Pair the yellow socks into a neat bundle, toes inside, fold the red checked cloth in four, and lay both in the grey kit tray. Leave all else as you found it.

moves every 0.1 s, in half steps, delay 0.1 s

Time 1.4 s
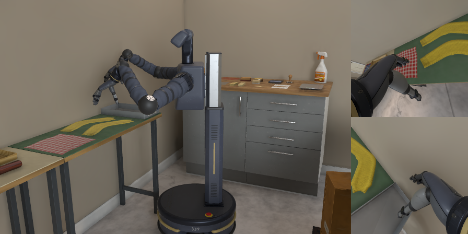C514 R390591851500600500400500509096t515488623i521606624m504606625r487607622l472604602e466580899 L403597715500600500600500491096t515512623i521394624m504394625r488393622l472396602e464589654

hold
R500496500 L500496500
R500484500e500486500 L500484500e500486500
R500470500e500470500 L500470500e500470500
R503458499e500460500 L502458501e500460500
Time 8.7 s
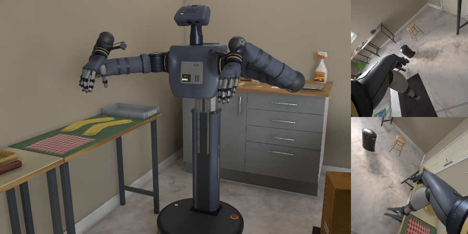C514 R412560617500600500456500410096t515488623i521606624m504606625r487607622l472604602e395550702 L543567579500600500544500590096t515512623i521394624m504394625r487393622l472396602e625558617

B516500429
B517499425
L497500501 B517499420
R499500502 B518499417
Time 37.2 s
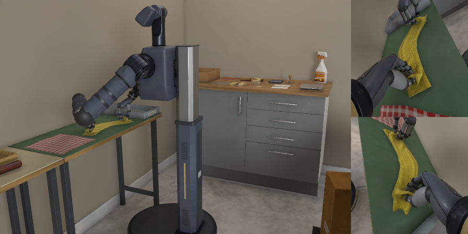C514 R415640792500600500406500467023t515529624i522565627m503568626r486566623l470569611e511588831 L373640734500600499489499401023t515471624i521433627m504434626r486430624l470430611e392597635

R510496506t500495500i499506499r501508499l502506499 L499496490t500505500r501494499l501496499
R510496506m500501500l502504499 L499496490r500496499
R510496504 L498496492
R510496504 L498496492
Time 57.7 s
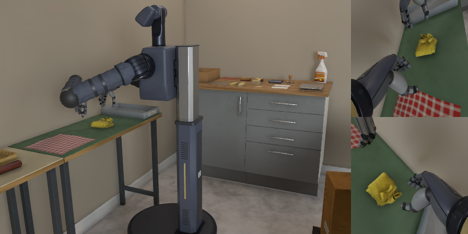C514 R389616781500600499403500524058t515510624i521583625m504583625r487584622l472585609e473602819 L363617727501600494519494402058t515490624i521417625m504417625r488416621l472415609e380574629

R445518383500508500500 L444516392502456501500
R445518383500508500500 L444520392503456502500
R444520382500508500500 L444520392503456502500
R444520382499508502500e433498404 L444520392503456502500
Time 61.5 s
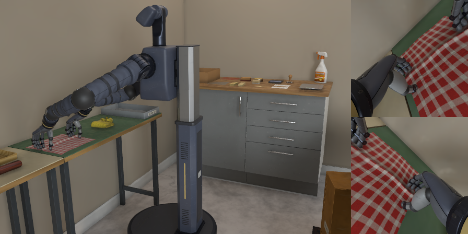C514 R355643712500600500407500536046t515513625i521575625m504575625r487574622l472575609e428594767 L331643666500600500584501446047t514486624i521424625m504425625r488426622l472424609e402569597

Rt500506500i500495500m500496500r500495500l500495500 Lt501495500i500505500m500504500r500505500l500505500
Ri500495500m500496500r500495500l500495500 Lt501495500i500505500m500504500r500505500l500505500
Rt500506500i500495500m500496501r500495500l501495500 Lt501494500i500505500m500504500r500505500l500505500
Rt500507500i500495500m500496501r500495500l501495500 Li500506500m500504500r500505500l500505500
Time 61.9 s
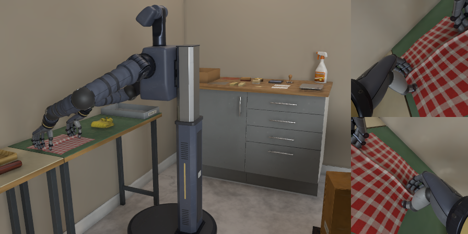C514 R355643712500600500407500536038t515516625i521569626m504570625r487567622l472568609e428594767 L331643666500600500584501446040t514484624i521428626m504430625r488433622l472430609e402569597

Rt500507500i500494500m500495500r500495500l500495500 Lt500494500i500506500m500504500r500505500l500505500
Rt500507500i500494500m500494500r500495500l500495500 Lt500494500i500506500m500504500r500505500l500506500
Rt501508500i500494500m500495500r500495500l500495500 Lt500494500i500506500m500504500r500505500l500506500
R498510503t501509500i500494500m500495500r500495500l500495500 Lt501494500i500506500m500504501r500505500l500506500
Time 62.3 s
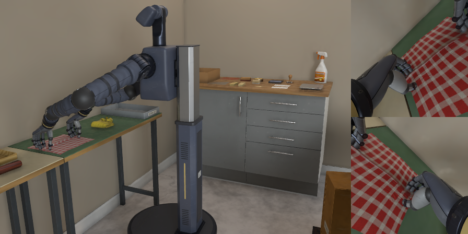C514 R355643712500600500406500535027t514521625i521562626m504563625r487560622l472561609e428594767 L331643666500600501584501446030t514480624i521435626m504435625r488440622l472438609e402569597

Rt501509500i500494500m500495500r500495500l500495500 Lt501493500i500507500m500504501r500505500l500506500
Rt500509499i499493499m500495499r500495500l500495500 Lt501493500i500507500m500505500r500505500l501506500
Rt500510499i499493499m500495500r500495500l500495500 L502514497t500493500i500507500m500506500r500505500l501506500
Rt500509499i500493499m500495500r500494500l500494500 L502514497498500499500t500492500i500508499m500506500r500505500l500506500
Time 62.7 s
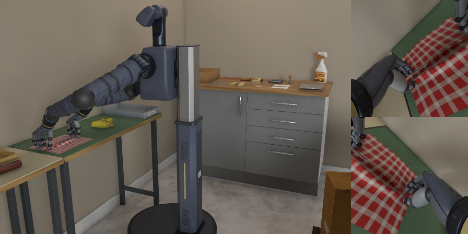C514 R355643712500600500406500535015t515527625i521556626m504558625r487554622l472555609e428594767 L331643666499600501584501446020t515475625i521441626m504440626r488445622l472445610e402569597

Rt500503499m500495500r500494500 Lt500492500i500507499m500506500r500505500
Ri500495499m500495500 Lt500492500i500502499m500506500r500505500
Ri500496499m500495500 L499514497t500497499m500506499
Rm500495500 Lt500499499m500506500
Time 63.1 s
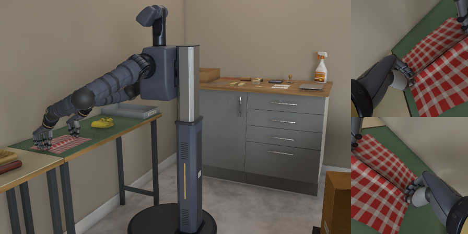C514 R355643712500600500407500535004t515532624i521550625m504551625r487548622l472549609e428594767 L332643666500600500584500446006t515469625i521448626m504447626r488452622l472450610e402569597

R499510502t501507499m500500499 L498512499t501491498i499504499m500501499
R499512502t501515496i499495498m500499498 Lt501483495i499509497m500501498
Rt502522493i498492496m500497497 Lt502476493i499511496m500502498
Rt502521493 Lt502479493i499510496
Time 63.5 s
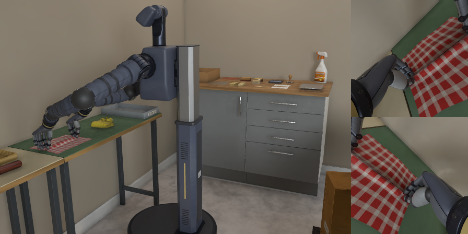C514 R355644712500600500406500535000t515533624i521548625m504549625r487547622l472549609e428594767 L332643666500600500584500446000t515464624i521448625m504451625r488453622l472451610e402569597

Ri499491496 Lm501504498
R500510504m501495498 Li499511496m501505498
Lt502480492
Ri500490496m501494498
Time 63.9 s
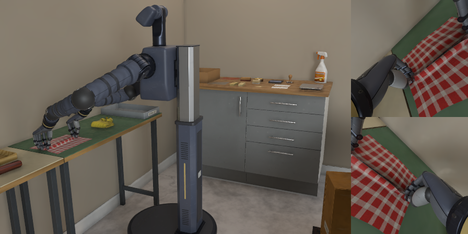C514 R354644712500600500406500535000t515535624i520548625m504550625r487547622l472549609e428594767 L331643666499600500584500446000t515463624i520449625m504450625r488453622l472451610e402569597

Lm500506497
Rt502520493 Li500511495
hold
Rm501494497
L499510497t502479492i498511496
R500502504i497490496 L499502497
R499492502e492488509 L499492497
R499472502m500493497e479468518 L499472497i499512495
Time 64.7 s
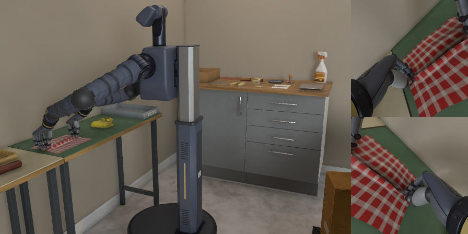C514 R355643712500600500407500535000t515536624i522548625m505550625r487547622l472549609e428594768 L331643666500600500584500446000t515462624i521449626m503451625r488453622l472451610e402568597

R502450504e471452524 L501450498
R511434505e468442529 L511434502
R520426503498498499500t503520493i501489495e470436533 L520426503498502499500
R528424504e476440535 L528424504
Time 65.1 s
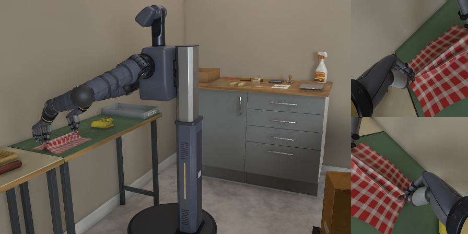C514 R355634712500600500407500536000t515537624i519548625m505548625r487547622l472549609e422585772 L332634666500600500584500446000t516462624i522449626m503451625r488453622l472451610e403564594

R539426505501498498500t502519493e482444533 L539426505500504500500
R551438506501496498500m500496499e486450534 L550436507
R558452505i495489495e494466529 L556450509501504498500
R562472506 L562472510501504498500
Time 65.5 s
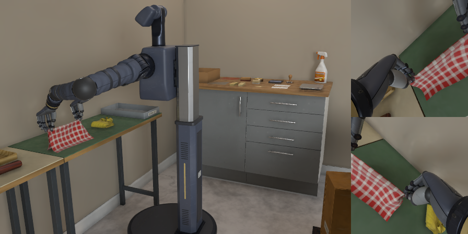C514 R363618713500600500406500534000t515542623i525548625m505546624r487547622l472549609e418573780 L340618667500600499583500444000t516462624i522449626m503451625r488453622l472451610e408556589

R564490507t503515494 L562492510
R550510510499500494500i498488495 L549512512498502496500
R531526515496500491500 L531526515494502491500
R501542517495500485500 L500542519491500488500
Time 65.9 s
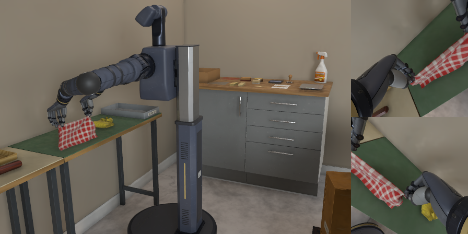C514 R377615715501600499406501533000t514542623i522548625m504546625r487547622l472549609e420573785 L353615669501600499582499442000t516462624i522449626m503451625r488453622l472451610e412551586

R473552521494500480500 L474552524489500484500
R455554524493500477500t503515494 L456554525487500480500
R448554527492500479500e503506502 L448552527487500480500
R446552530492500479500 L444550529487500480500
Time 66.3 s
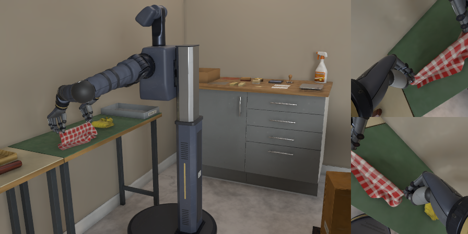C514 R373625719515599495407516533000t514542623i524547625m504546625r487547622l472549609e422577787 L350626673513599491581484443000t516462624i522449626m503451625r488453622l472451610e403562594

R443548531492500479500 L444548529486500482500
R444544529492500479500e492498479 L446544530486500482500
R445540527493500481500e485484474 L446540530488500485500
R448532527496500488500e483482471 L448534527492500490500
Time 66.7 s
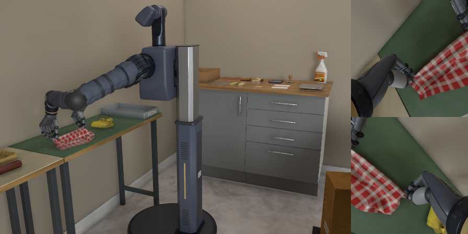C514 R362636725532594489411534531000t514543623i524547625m504546625r487547622l472549609e421578785 L338636679528594481577466446000t515461624i522449626m503451625r488453622l472451610e390573611

R452526524498500492500 L452526524494500494500
R460518520499500494500 L461518518496500495500
R470512514 L470514514497500498500
R482508510498502499500 L482508510
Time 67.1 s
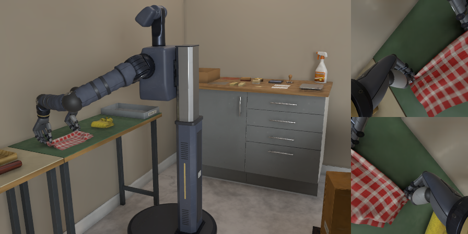C514 R352642730540591486415542530000t514543622i524547625m504546625r487547622l472549609e418575777 L328642685535591476574458447000t515461624i522449626m503451625r488453622l472451610e383577625

R492504505 L492504505
hold
hold
hold
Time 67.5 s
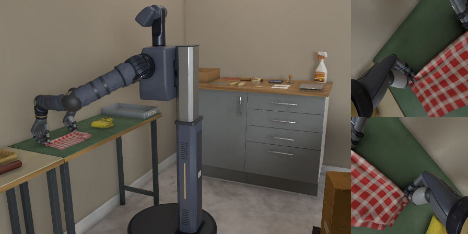C514 R349643732540590485415543530000t514543622i524547625m504546625r487547622l472549609e418575775 L326643686535590475574457448000t515461624i522449626m503451625r488453622l472451610e382578629

R499500502 L498500499m501505498
R498498503t502508497i496495498m500501499r500505500l499504501 L497500501t501487495i498505497m501500499r499495500l499496500
R495498504t501494500i497508501m500510501r499515501l499511501 L496498502t500501499i499494500m501489501r500489500l499489501
R493498503t501483502i500521502m500518501r499521500l500520500 L493498503t500513500i500482501m500483500r499480501l500480500
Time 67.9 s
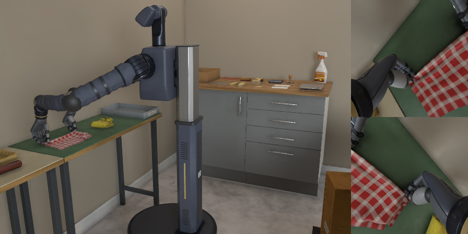C514 R349643732540590485415543531000t513543622i522548625m504548625r487550622l472552610e418575775 L325643686535591475574458448000t515461624i522448626m504449625r487451622l472448610e382578629

R492496502t500481502i500521501m500519500r500517500 L492496505t500516501i499482500m500485500r500485500l501483500
R491496504i501518499r501509499 L491496506i500483500m500487500l501491499
R490500505i499513499m500509500l501505499 L490498505t500505500i499486499m500491500r501494499l501496499
R490498505502500501500i499510499m500506500 L490498505t500501500m500493500
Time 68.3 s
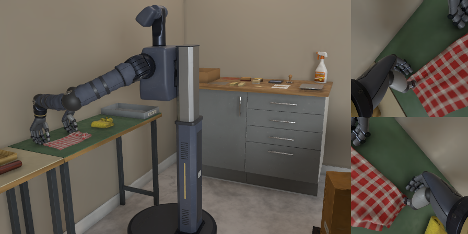C514 R347642733540590485415543531026t514525624i522566625m504567625r487569622l472570610e417574773 L324642687534591475574458448028t515475624i521433624m504432625r487434622l472430609e381577630

R489492507502500504500i499508499 L488492504503500502500i500492501m500496501r500497500
R489486507504498509500t500496500i499510500m500506500r500504500l500504500 L488484504506500509500l500499500
R490474501506494518500t500488500i500512500m500511500r500513500l500512500 L489472498509500515500i500500501m500502500e507486469
R495466492506488525500t500483500i500512501m500514500r500515500l500516500 L495460485513498520500t500507500i500498500m500497500r500493500l500492500
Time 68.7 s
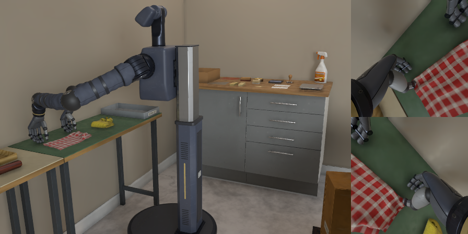C514 R344640734536593488413538531039t515522624i520577624m504574625r488572621l472574609e417573774 L321640688530593478576463446036t515476624i521424625m504427625r487430622l473428609e381577630

R505466480506474525500r500513500 L504452463513496520500t500516500i500491500m500488500r500486500l500485500
R516472467505462522500 L513452437513494517500t500523500i500482500m500480500r500480500l500479498
R522476453501452517500e504492528 L519450420511494516500t500526500i500477500m500476500r500478500l500479495
R527480446500446514500e504492524 L527452408509492512500t500522499i500480499m500478500r500480500l500484493
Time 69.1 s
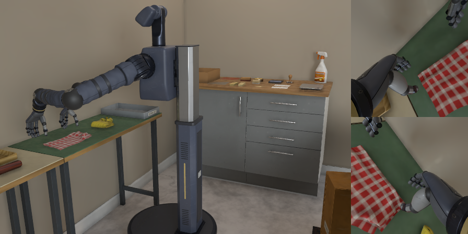C514 R345633729520598498403520511065t514507624i521587625m504587625r487587622l472589609e418572782 L321629678517598488582480446069t515495625i521410626m504411626r487412622l472408608e387572616

R529482445499442513500e503496518 L529452405509492512500t500513498
R530484448497442512500 L529452405509492512500r500492499l500495497
R525486449495442511500 L528452406507492511500l499496498
R520494453495442508500 L525456410505494510500
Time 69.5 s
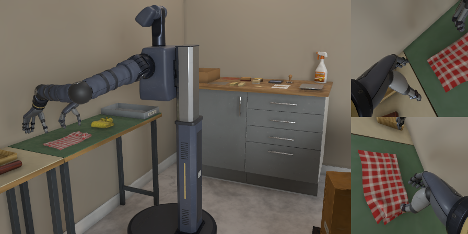C514 R351629717509599504406510467065t515506624i521587625m504587625r487587622l472589609e419571787 L327619658507600495586492450096t515512623i521394624m504394626r487395622l473398604e401562595

R508506458495442508500 L520462423506494509500r500499500
R497518463494444506500 L515472441506496506500
R491526466495444504500 L509484466502498504500
R487530471495446504500 L504494486
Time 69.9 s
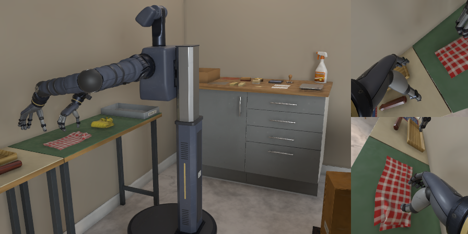C514 R351632707502600502432503427065t515506624i521587625m504587625r487588622l472589609e419574783 L331611642500600500588500453096t515513623i521394624m504394626r487393621l472395602e415547584

R488526478495454504500 L500498496
R492518483496466502500
R496510491499480502500
R498504496
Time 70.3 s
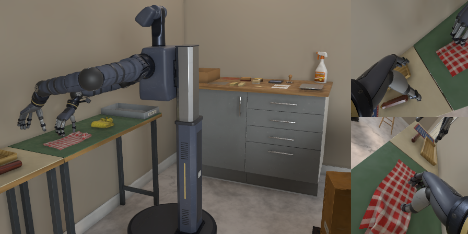C514 R349637703500600500454500411065t515506624i521587625m504587625r487588622l472589609e419577775 L331611641500600500588499453096t515512623i521394624m504394626r487393621l472395602e416547584

hold
hold
hold
R508500495
R516500489
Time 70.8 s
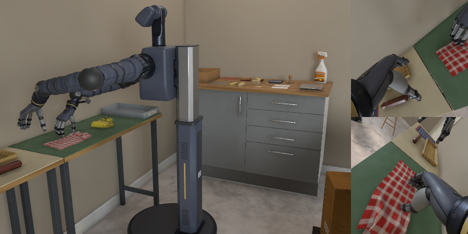C514 R349637703500600500454500411065t515506624i521587625m504587625r487588622l472589609e419577775 L331611641500600500588499453096t515512623i521394624m504394626r487393621l472395602e416547584

R523500486e499494509
R524498484
R517498487
R511500493500498500500
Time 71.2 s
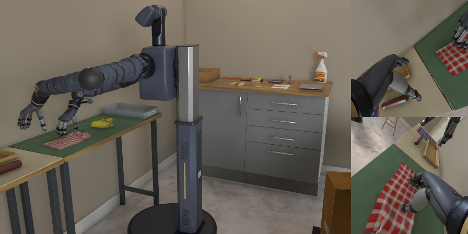C514 R353637700500600500454500411065t515506624i521587625m504587625r487588622l472589609e419576776 L331611641500600500588500453096t515512623i521394624m504394626r487393621l472395602e416546584

R507500497
hold
R500500500
hold
R500502500
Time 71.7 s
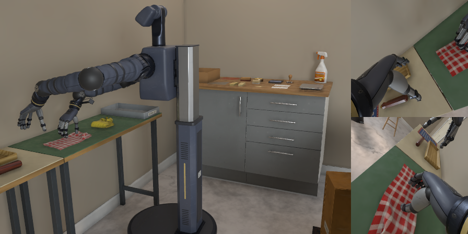C514 R355637699500600500455500411065t515506624i521587625m504587625r487588622l472589609e419576776 L331611641500600500588499453096t515512623i521394624m504394626r487393621l472395602e416547584

R500516500
R498532499497498501500
R497536501
R497532501499498502500
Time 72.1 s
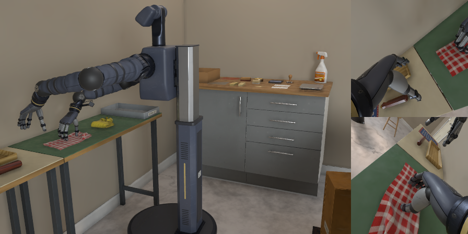C514 R354642699500600499456499410065t515506624i521587625m504587625r487588622l472589609e420580774 L331611641500600500588499453096t515512623i521394624m504394626r487393621l472395602e416546584

R499526502499498502500
R501524503i500499500
R501520503t500502501
R500516504t501503501m500501501
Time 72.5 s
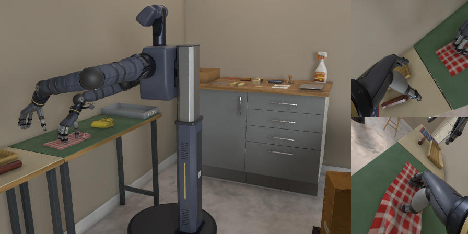C514 R354644698499600499456499410067t514504624i520587625m504586625r487588622l472589609e420580773 L332610641500600500588500453096t515512623i521394624m504394626r487393621l472395602e416546584

R500512504t501504501
R501510506i501500501
hold
R501510503t500505500i500495500m500496500r500496500l500495500
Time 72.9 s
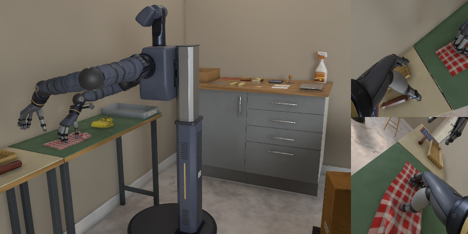C514 R354643698499600499456499410066t515506625i521587626m504587625r487588622l472589609e420580773 L331611641500600500588500453096t515512623i521394624m504394626r487393621l472395602e416547584

R501508503i500497500m500495500r500495500l500494500
Ri500496500m500495500r500495500l500495500
Rt500505500i500495500m500495500r500495500l500495500
Rm500495500r500495500l500495500
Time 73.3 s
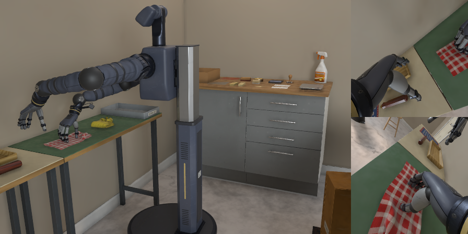C514 R354643699499600499456499410061t515506624i521583626m504583625r488582622l472582609e420581774 L331611641500600500588500453096t515512623i521394624m504394626r487393621l472395602e416547584

Rt500505500i500495500m500495500r500495500l500495500
Rt500505500i500495500m500495500r500495500l500495500
Rt500506500i500495500m500495500r500495500l500495500
Rt500501500i500494500m500495500r500495500l500495500
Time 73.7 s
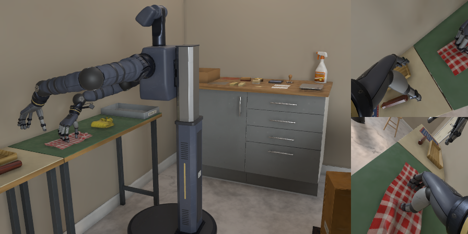C514 R354643699499600499456499410054t515508624i521577626m504577625r488576622l472576609e420581774 L331611641500600500588500453096t515512623i521394624m504394626r487393621l472395602e416546584

Ri500494500m500495500r500495500l500495500
Ri500494500m500495500r500495500l500495500
Ri500494500m500495500r500495500l500495500
Ri500494500m500495500r500495500l500495500
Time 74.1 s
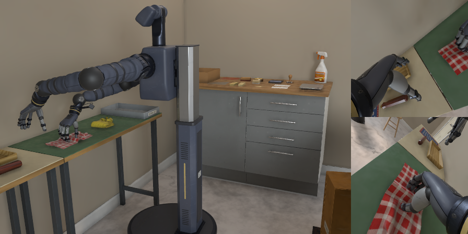C514 R354643698499600499456498410048t515508624i521571626m504570625r488569622l472569609e420581774 L331611641500600500588500453096t515512623i521394624m504394626r487393621l472395602e416546584

Ri500494500m500495500r500495500l500495500
Ri500493500m500495500r500495500l500495500
Ri500493499m500495500r500495500l500495500
Ri500493499m500495500r500495500l500495500
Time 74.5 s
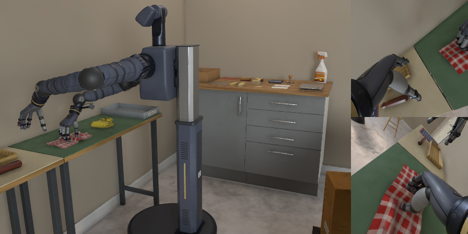C514 R354643698499600498456498410041t515507624i521563626m504563625r488562622l472562609e420581774 L331611641500600500588500453096t515512623i521394624m504394626r487393621l472395602e416546584

Ri500494500m500495500r500495500l500495500
Ri500495500m500495500r500495500l501495500
Ri500495500m500495500r500495500l501495500
Ri500494500m500495500r500495500l500495500
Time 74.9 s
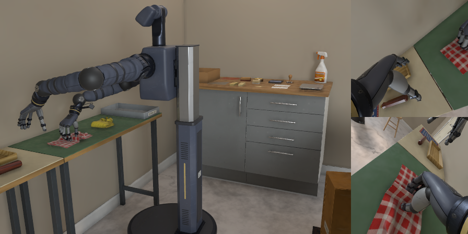C514 R354643698499600498456498410034t515508624i521556626m504557625r488556622l473555609e420581774 L331611641500600500588500453096t515512623i521394624m504394626r487393621l472395602e416546584

Ri500494500m500495500r500495500l500495500
Ri500494499m500495500r500495500l500495500
Ri500494498m500495500r500495500
R501510503m500495500r500496500
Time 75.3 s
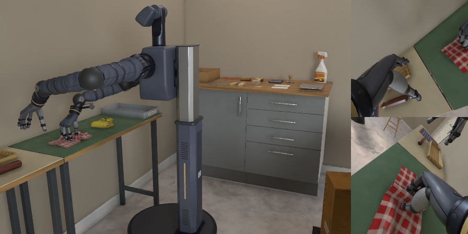C514 R354643698499600498456498410028t515508624i521550625m504552625r487550622l472550609e420581774 L331611641500600500588500453096t515512623i521394624m504394626r487393621l472395602e416546584

Rt500510500i500501500m499500500
Rt501519499i499498499m500499499
Rt502527497i499493497m500497498
R501508503t502529495i499489496m501494498
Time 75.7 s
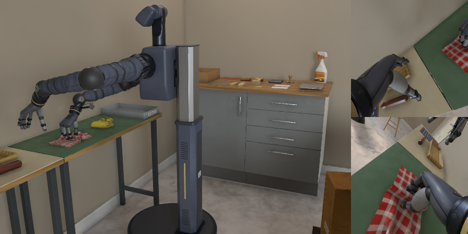C514 R354643699499600499456499410016t514517624i520547624m504549624r487547622l472549609e420581773 L331611641500600500588500453096t515512623i521394624m504394626r487393621l472395602e416546584

Rt502521495m501494498
Rt501516496i499493497m500495499
Rt501517496
hold
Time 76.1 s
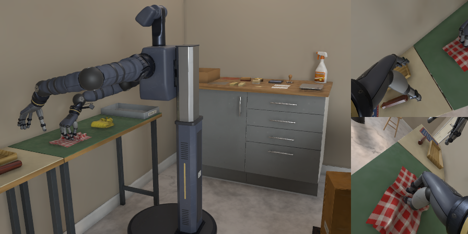C514 R354644698499600499456498410001t515528623i521543623m504545624r487547622l472549609e420581774 L331611641500600500588500453096t515512623i521394624m504394626r487393621l472395602e416546584

R501508503t502518495
Rt502518495
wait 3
R500494500
R499486502
